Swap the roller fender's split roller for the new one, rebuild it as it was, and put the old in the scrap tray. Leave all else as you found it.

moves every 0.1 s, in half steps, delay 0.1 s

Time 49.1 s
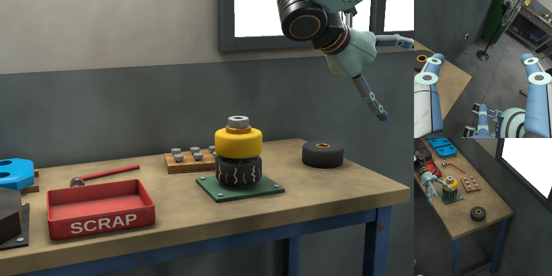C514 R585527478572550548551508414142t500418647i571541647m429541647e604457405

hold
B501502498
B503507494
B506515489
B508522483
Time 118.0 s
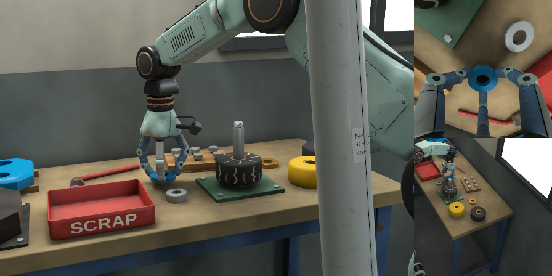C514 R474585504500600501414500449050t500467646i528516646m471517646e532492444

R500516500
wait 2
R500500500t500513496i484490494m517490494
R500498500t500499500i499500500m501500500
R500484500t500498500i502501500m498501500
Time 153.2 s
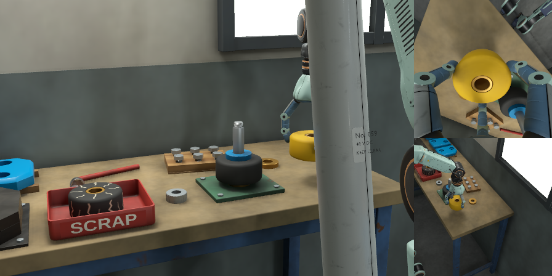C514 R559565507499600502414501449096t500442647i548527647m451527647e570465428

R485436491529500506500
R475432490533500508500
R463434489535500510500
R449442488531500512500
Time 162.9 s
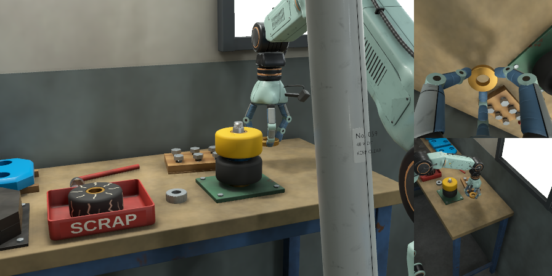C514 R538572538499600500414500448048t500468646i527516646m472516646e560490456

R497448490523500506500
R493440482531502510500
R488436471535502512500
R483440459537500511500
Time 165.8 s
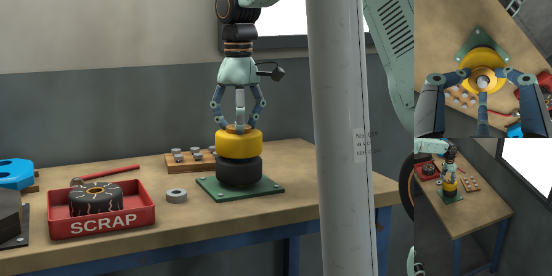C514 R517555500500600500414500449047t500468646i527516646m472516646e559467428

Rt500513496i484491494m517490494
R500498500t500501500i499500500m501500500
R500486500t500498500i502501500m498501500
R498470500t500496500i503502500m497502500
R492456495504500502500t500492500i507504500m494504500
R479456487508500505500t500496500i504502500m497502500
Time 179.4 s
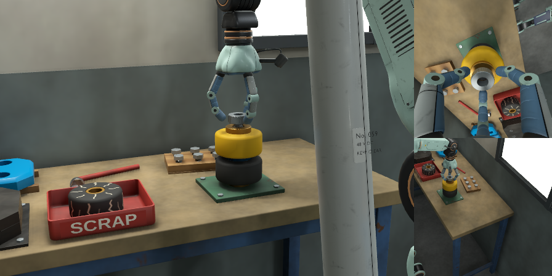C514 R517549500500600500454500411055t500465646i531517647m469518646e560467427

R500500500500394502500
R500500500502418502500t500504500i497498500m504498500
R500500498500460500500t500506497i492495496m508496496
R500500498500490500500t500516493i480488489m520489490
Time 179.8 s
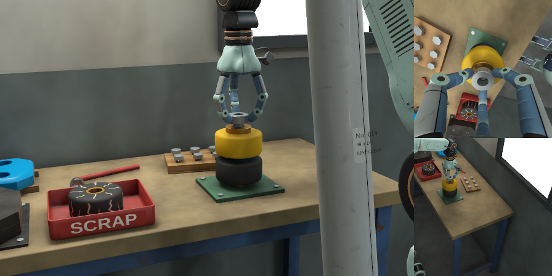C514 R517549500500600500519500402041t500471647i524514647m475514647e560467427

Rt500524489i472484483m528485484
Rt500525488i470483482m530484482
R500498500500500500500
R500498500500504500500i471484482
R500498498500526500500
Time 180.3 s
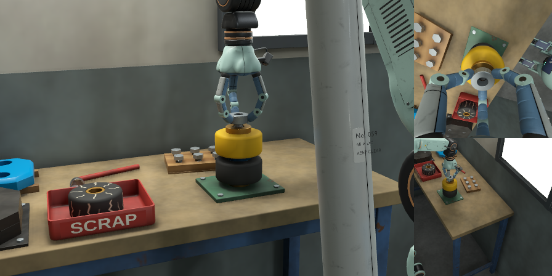C514 R517549500500600500520500402037t500473646i523513645m476513645e560467427

R500498498500554500500
R500498500500580498500
R500498500500596498500
R500498500500602500500
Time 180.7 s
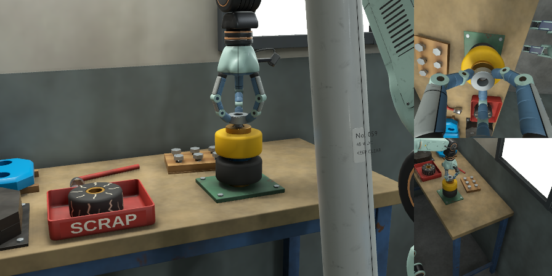C514 R517549500500600500483500401037t500473646i523512645m477513645e560467427

R500498500500602500500
R500498500500604498500
R500498500500604498500
R500498500500602500500
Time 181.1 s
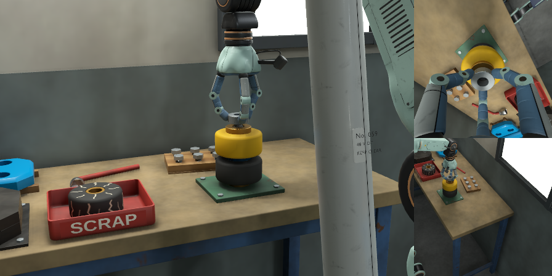C514 R517549500500600500419500441037t500474646i523512645m477513645e560467427

R500498500500602500500
R500498500498602498500
R500498500498604498500
R502498500500604498500
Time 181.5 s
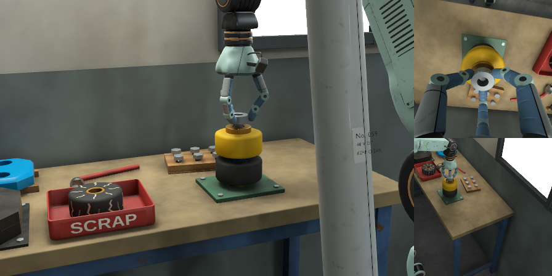C514 R517549500500600500401500514037t500473646i523512645m477513645e560467427

R502498498500604498500
R500498498500604500500
R500498500500602500500
R502498498500602498500
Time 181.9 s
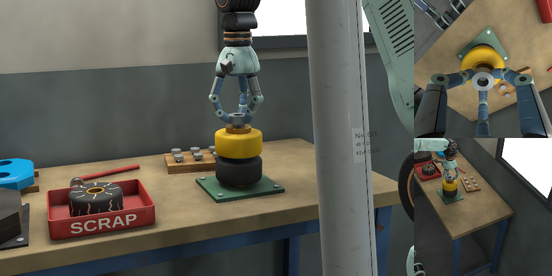C514 R517549500500600500440500580037t500474646i523512645m477513645e560467427

R502498498498602498500
R502498498498602500500
R500498498500604500500
R500498498500604498500
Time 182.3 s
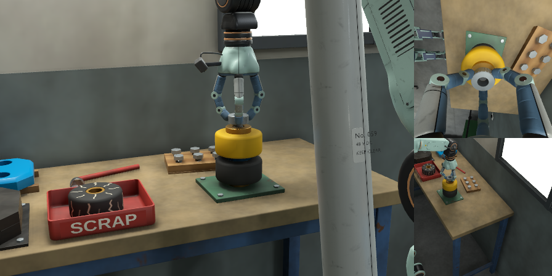C514 R517549500500600500512500599037t500474646i523512645m477514645e560467427

R500498498500602498500
R502498498500602500500
R502498498500604500500
R500498498498602500500
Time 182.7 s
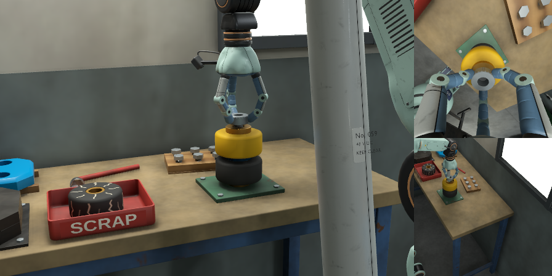C514 R517550500500600501579500562037t500474646i523512645m477514645e560466427

R500498498498602500500
R500498498500604498500
R500498498500602498500
R500498498500602500500i469485482m528482483
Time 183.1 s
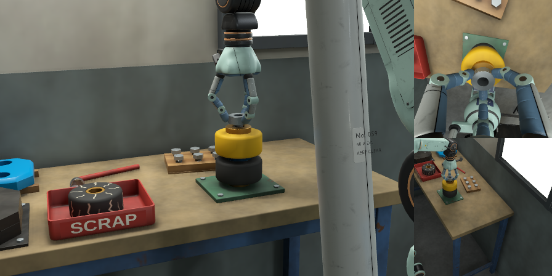C514 R517550500500600500599500489037t500474646i523512645m477514645e560467427

R500498498500596500500
R500498498500560500500
R500498498500520500500
hold
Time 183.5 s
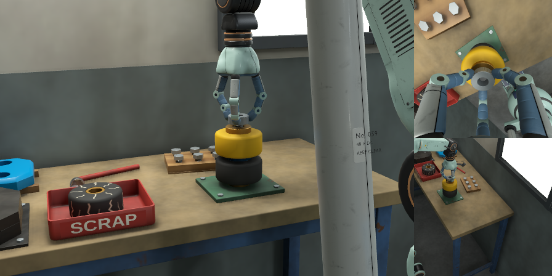C514 R517550500500600500573500431037t500474646i523513645m477513645e560467427

hold
Rt500518492i476488488m522487488
Rt500506498i491496497m508495497
Rt500499500i501500500m499500500
Rt500497500i502501500m497501500
Rt500496500i504502500m496502500
R500500500t500494500i505504500m494504500
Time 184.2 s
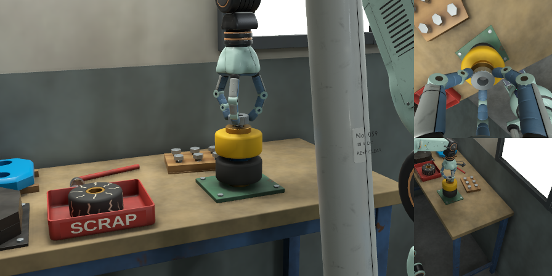C514 R517549500500600500572500430043t500470646i526514646m475514646e560467427

Ri505504500
Rm497502501
R500500500500494500500
R500500500500456500500
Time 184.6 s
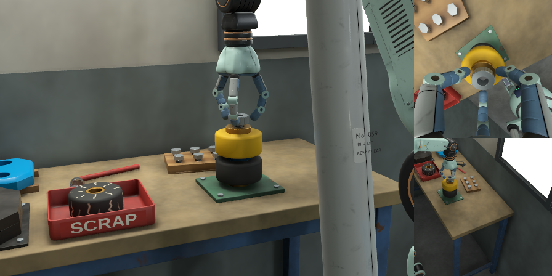C514 R517549500500600500572500431055t500465646i531517646m469517646e560467427

R500500500500414500500
R500500500500396502500
R500500500500394502500
R500500500500390500500
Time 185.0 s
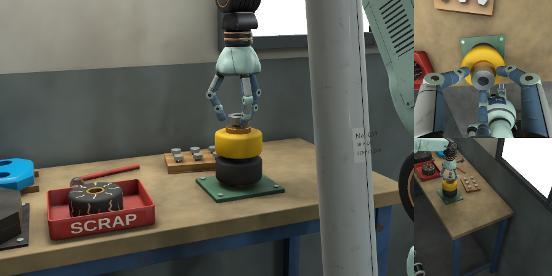C514 R517549500500600500599500486055t500465646i531518646m469518647e560467427

R500500500500392500500
R500500500500392502500
R500500500500392502500
R500500500500392500500
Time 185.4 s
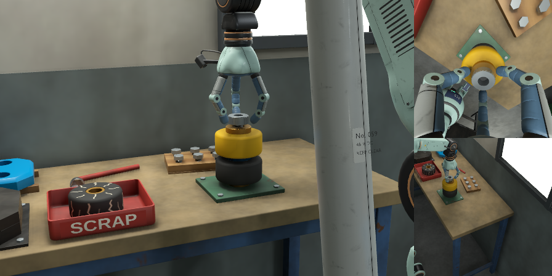C514 R517549500500600500578500563055t500465646i531518646m469518647e560467427

R500500500500394500500
R500500500500394502500
R500500500500392502500
R500500500500392500500
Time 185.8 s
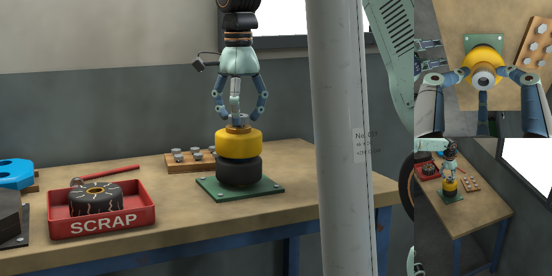C514 R517549500500600500508500600055t500465646i531518646m469518647e560466427

R500500500500392500500
R500500500500394500500
R500500500500392502500
R500500500500392502500
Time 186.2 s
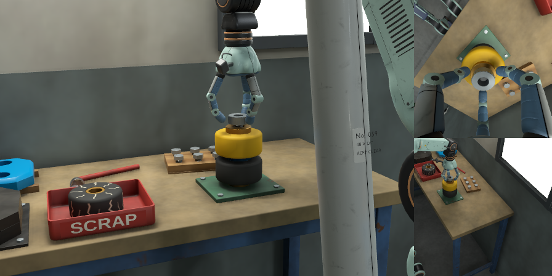C514 R517549500500600500433500574055t500465646i531518646m469518647e560467427

R500500500500394500500
R500500500500392500500
R500500500500392500500
R500500500500394502500
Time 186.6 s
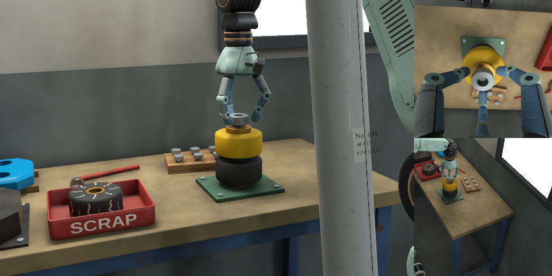C514 R517549500500600500400500502055t500465646i531518646m469518647e560467427

R500500500500394502500
R500500500500394500500
R500500500500390500500
R500500500500392502500
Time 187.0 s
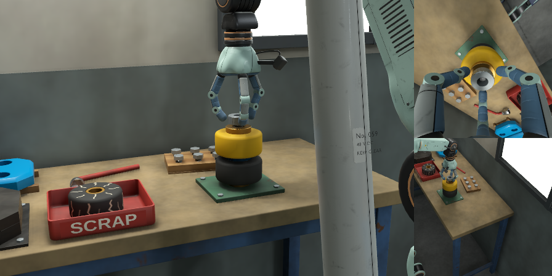C514 R517549500500600500430500429055t500465646i531518646m469518647e560467427

R500500500500394502500t500505500i495498500m505497500
R500500500502392502500t500511500i490495500m511494500
R500500500502400502500t500511501i490495501
R500500500500438500500t500502499i496498499m505498498
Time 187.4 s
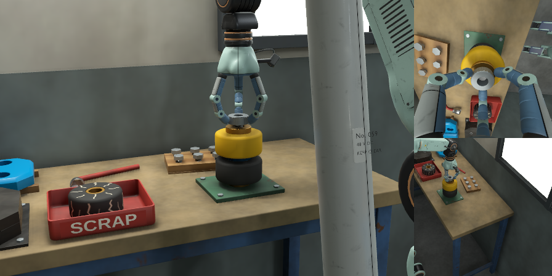C514 R517549500500600500502500400042t500471646i525515646m475514647e560467427

Rt500511495i487492493m516492492
Rt500521489i476485485m527486484
Rt500524488i471483482m531483481
R500498500500504500500
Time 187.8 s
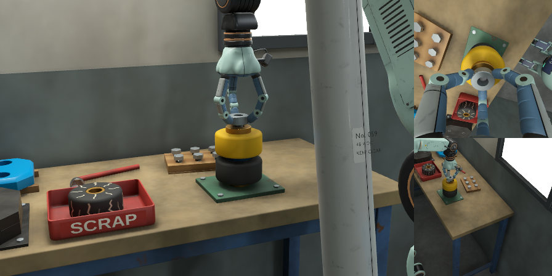C514 R517550500500600500521500402037t500473645i523513645m477513646e560467427

R500498498500526500500
R500498498500554500500
R502498500500580500500
R502498500500596498500
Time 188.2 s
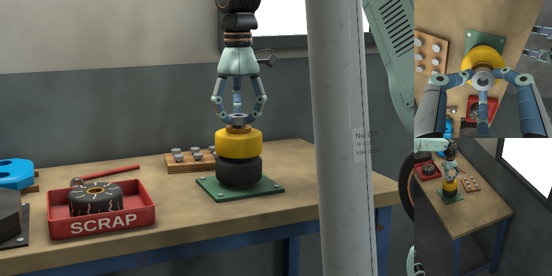C514 R517550500500600500493500400037t500474645i523513645m477513646e560467427

R502498498500602498500
R502498498500604500500
R502498498500604500500
R500498498500604498500
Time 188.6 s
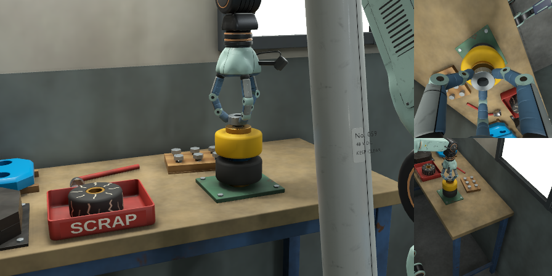C514 R517550500499600500426500433037t500474645i523513645m477513646e560467427

R500498498498604498500
R502498498498602500500
R502498498500604498500
R500498498500602498500
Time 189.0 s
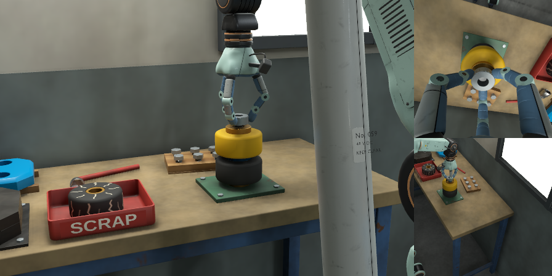C514 R517550500500600500400500505037t500474645i523513645m477513646e560467427

R500498498500602498500
R500498498500604500500
R500498498500602500500
R500498498498604500500
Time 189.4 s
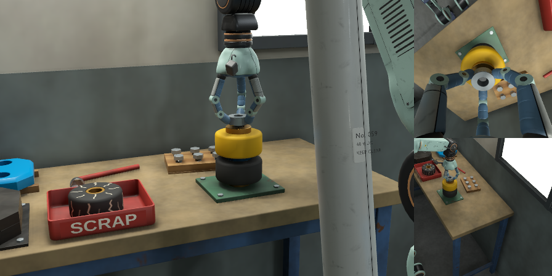C514 R517550500500600501432499573037t500474645i523513645m477513646e560467427

R500498498498604498500
R500498498500604498500
R500498498500602500500i470485482m529482481
R500498498500604500500
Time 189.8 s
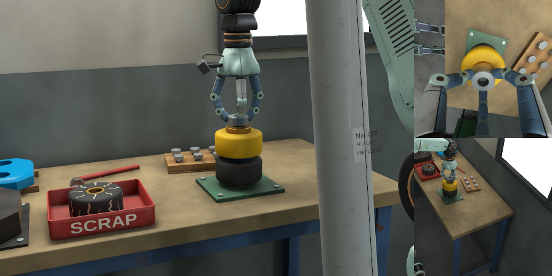C514 R517550500500600500503499600037t500474645i523513645m477513646e560467427

R500498500498604500500
R500498500498602500500
R500498498500604498500
R500498498500602498500
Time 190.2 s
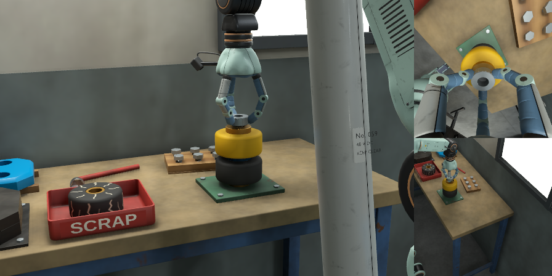C514 R517550500500600500572500569037t500474645i523513645m477513646e560467427

R500498498500604500500
R500498500500604500500
R500498500500604500500
R500498500500602500500
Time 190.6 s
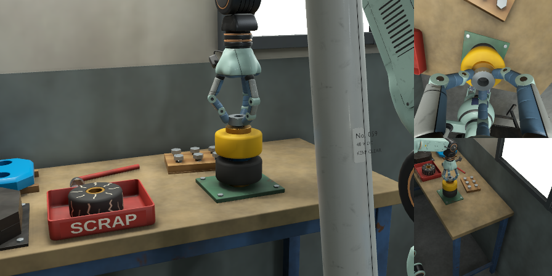C514 R517550500500600500600500498037t500474645i523513645m477513646e560467427

R500498498500604500500
R500498498498594500500
R500498500498560500500
R500498500500522500500
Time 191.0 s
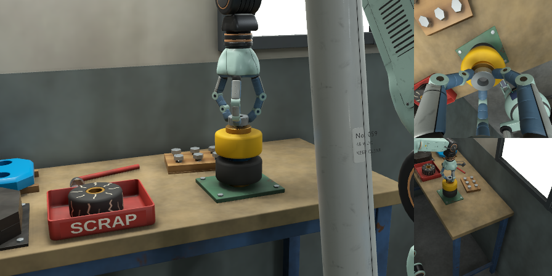C514 R517550500500600500575500433037t500474645i523513645m477513646e560467427

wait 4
R500496498
hold
hold
Rt500512496i484492493m516490493
Rt500499500i499500500m501500500
Rt500498500i502501500m498501500
